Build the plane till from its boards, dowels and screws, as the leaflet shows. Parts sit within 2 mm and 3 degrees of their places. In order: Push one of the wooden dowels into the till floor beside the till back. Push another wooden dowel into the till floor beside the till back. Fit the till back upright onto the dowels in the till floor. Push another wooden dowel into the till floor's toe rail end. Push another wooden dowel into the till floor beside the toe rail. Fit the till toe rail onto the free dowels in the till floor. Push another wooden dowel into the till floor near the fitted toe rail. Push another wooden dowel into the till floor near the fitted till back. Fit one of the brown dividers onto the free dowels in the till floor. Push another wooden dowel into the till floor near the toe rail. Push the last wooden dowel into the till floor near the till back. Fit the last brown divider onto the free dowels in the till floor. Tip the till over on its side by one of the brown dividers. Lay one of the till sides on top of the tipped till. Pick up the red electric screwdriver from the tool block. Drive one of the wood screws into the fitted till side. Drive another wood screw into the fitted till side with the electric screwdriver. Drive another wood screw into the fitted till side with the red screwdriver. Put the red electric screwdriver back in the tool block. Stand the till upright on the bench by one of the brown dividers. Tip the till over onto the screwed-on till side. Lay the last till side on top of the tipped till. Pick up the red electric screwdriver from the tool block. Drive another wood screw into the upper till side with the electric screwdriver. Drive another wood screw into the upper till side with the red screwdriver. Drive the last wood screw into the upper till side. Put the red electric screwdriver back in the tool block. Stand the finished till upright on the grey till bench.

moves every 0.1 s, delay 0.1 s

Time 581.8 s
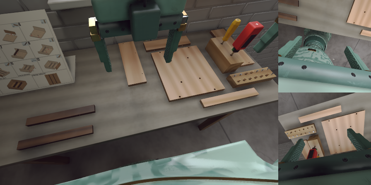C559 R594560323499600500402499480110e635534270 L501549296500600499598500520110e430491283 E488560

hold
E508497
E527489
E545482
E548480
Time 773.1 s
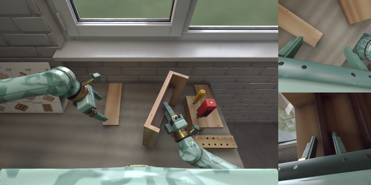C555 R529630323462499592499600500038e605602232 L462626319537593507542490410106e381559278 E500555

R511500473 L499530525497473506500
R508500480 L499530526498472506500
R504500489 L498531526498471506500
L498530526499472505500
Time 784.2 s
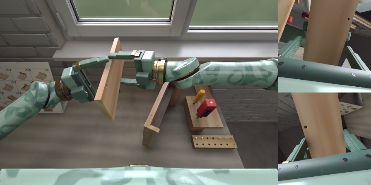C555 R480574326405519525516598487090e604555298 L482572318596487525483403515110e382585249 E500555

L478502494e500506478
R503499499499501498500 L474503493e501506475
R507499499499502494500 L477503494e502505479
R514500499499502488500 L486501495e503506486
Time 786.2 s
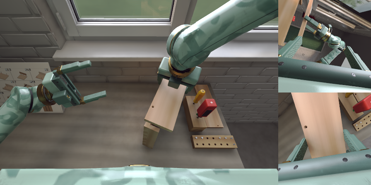C555 R532596325510596525591501459090e579494298 L470574315596487525483403515110e384590237 E500555

R499515499e505520509
R500507499e504511504
Re502504501
hold
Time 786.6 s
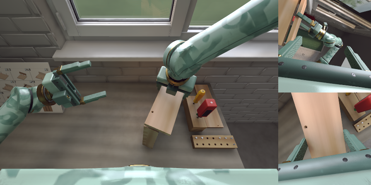C555 R532604325511596525591500459090e581503302 L470574314596487525483403515110e384590237 E500555

hold
R499500499e502503501
R499502499e503509503
R500503500e504510503
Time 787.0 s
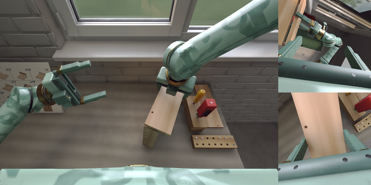C555 R532604325511596525591500459090e581504303 L470574315596487525483403515110e384590237 E500555

R500504500500501500500e503510503
R500504499e503511503
R500503499e503512503
R500502500e505510502
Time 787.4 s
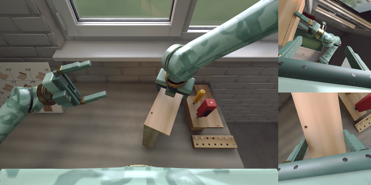C555 R532607325511596525591500458090e583508304 L470574315596487525483403515110e384590237 E500555

R500502499e503510502
L500500500
hold
hold
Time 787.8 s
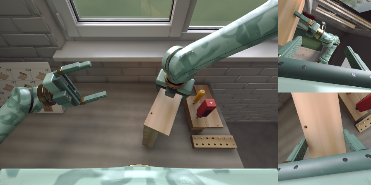C555 R532607325511596525591501458090e585512305 L470574315596487525483403515110e384590237 E500555

hold
R500501499
R500501499500500499517
R500500499
R500499499500500500500
R500494499
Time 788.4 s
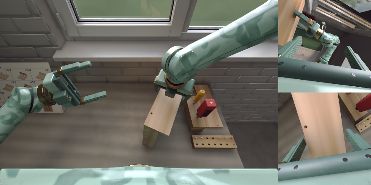C555 R532607325511596525591501458107e585511305 L470574315596487525483403515110e384590237 E500555

R500489499
R503480500499499500500
R508472499498498500500
R522470498496494500500
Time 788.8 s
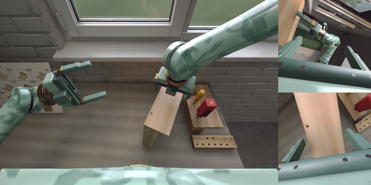C555 R532603325511596525591501459107e586508303 L470574315596487525483403515110e384590237 E500555

R538475498493490501500
R551489498491487502500e562518469
R559504497490484502460e563533466
R558520497490484502500e555542467
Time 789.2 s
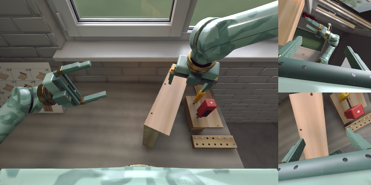C555 R547593325507598518596499471107e605507293 L470574315596487525483403515110e384590237 E500555

R554531497491485502500e544545469
R547539497492487502500
R540541497494489502500
R530534498496492502500
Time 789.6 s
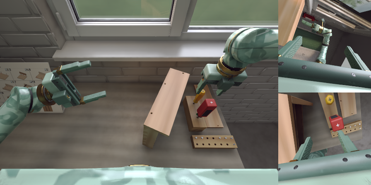C555 R570604323501600505600500492067e624525280 L470574315596487525483403515110e384590237 E500555

R520524498497495501500
R510512499499497500500
hold
hold
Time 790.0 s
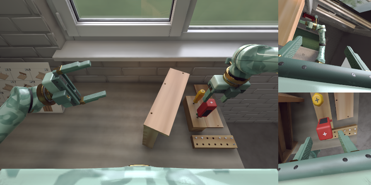C555 R579615323499600500600501501067e628531276 L470574315596487525483403515110e384590237 E500555

hold
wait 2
R499499500
hold
hold
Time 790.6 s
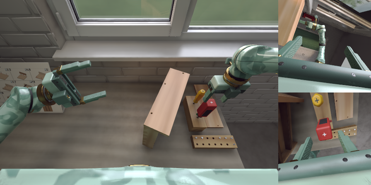C555 R579615323499600500600501501067e628531276 L470574315596487525483403515110e384590237 E500555

hold
R500503500
R500507500500501500500
R499513499
R499519499
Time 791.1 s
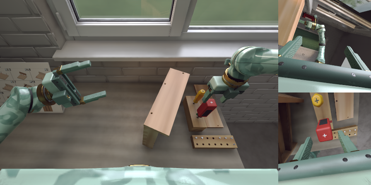C555 R579617323499600500600501501067e628532277 L470574315596487525483403515110e384590237 E500555

R500525499
R500529499
R500530499
R499529500e495518506
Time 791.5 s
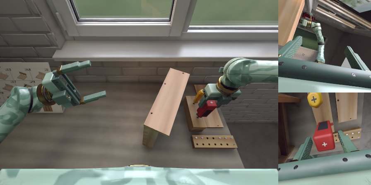C555 R579628323499600500600501501067e626536279 L470574315596487525483403515110e384590237 E500555

R499524500e496516504
R500519499
R500512499
R500507500
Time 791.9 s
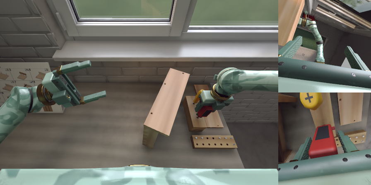C555 R578639323499600500600501501067e624543281 L470574315596487525483403515110e384590237 E500555

hold
hold
R500499499500501499460
R500500499500501499460
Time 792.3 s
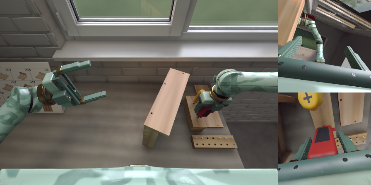C555 R578640323499600500600501501067e624544282 L470574315596487525483403515110e384590237 E500555

R500500500500500500460
R500500500500500500490
R500500500500500500490
R500500500500500500490
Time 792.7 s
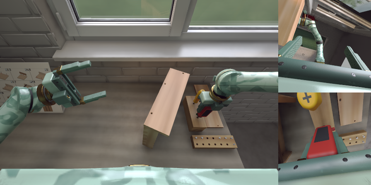C555 R578640323500600500600500500042e623544282 L470574315596487525483403515110e384590237 E500555

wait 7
R501500499
hold
hold
R500500500500500500500
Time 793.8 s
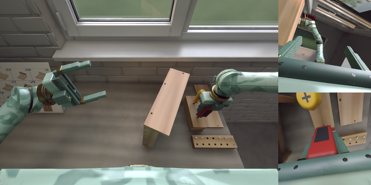C555 R579640323499600500600501500042e624544282 L470574315596487525483403515110e384590237 E500555

hold
R500497500
R500492500
R499482500501499500500
R499474500
R500466500
